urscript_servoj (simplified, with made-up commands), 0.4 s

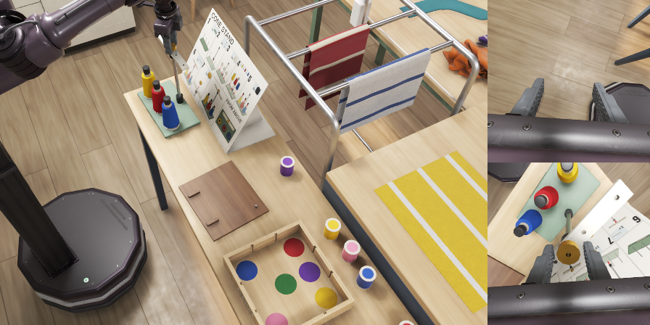R joints 113 19 -130 89 -58 22 -145, 529 -118 276, 0 0 -100, 83 55 0, 39. L joints 60 117 -124 120 -5 -8 -104, 228 478 133, 42 0 -91, 0 -100 0, 64. Torso joints 883. Base. Camera -126 -1197 1327, 39 44 -81, 74 -67 0
right: servoj([1.9727, 0.3327, -2.2643, 1.5519, -1.0200, 0.3869, -2.5299])
right: rq_move(166)
left: servoj([1.0538, 2.0456, -2.1557, 2.0922, -0.0800, -0.1374, -1.8182])
left: rq_move(106)
set_torso([0.883])
set_base([0.000, 0.000, 0.0000])

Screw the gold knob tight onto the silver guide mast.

right: servoj([1.9691, 0.3289, -2.2624, 1.5434, -1.0255, 0.3895, -2.5176])
right: rq_move(213)
left: servoj([1.0543, 2.0440, -2.1549, 2.0915, -0.0813, -0.1381, -1.8170])
set_base([0.000, 0.000, 0.0001])
